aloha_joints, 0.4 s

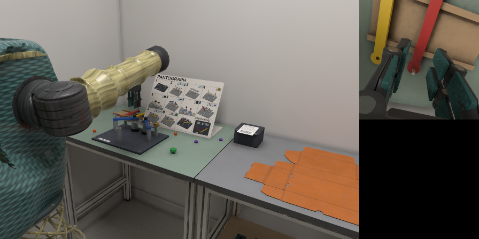R joints 100 3 66 58 -69 -76 -119, 918 115 70, 1 -1 -100, 20 98 0, 35. Torso joints 565. Base. Camera -447 -785 563, 86 37 -34, 41 -91 3
[1.738, 0.059, 1.153, 1.006, -1.211, -1.327, -2.076, 0.31, 0.565, 0.000, 0.000, 0.000]

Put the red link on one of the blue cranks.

[1.753, 0.081, 1.135, 1.100, -1.214, -1.291, -2.004, 0.31, 0.565, 0.000, 0.000, 0.000]
